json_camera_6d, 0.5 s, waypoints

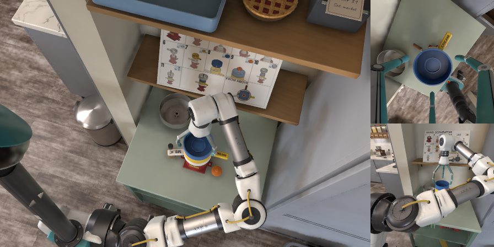R 54 67 1248, 0 38 93, -29 89 -36, 140, tips 0 -76 199, 66 38 199, -66 38 199. Base. Camera 1474, 0 -38 -93
{"arm": {"position": [0.054, 0.067, 1.248], "rotation": [0.958, 0.264, -0.112, -0.287, 0.888, -0.359], "gripper": 0.140, "thumb": [0.000, -0.076, 0.199], "index": [0.066, 0.038, 0.199], "middle": [-0.066, 0.038, 0.199]}, "base": [0.000, 0.000, 0.000]}

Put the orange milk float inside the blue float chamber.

{"arm": {"position": [0.085, 0.144, 1.225], "rotation": [0.702, 0.704, -0.107, -0.694, 0.642, -0.325], "gripper": 0.095, "thumb": [0.000, -0.051, 0.199], "index": [0.046, 0.027, 0.199], "middle": [-0.046, 0.027, 0.199]}, "base": [0.000, 0.000, 0.000]}
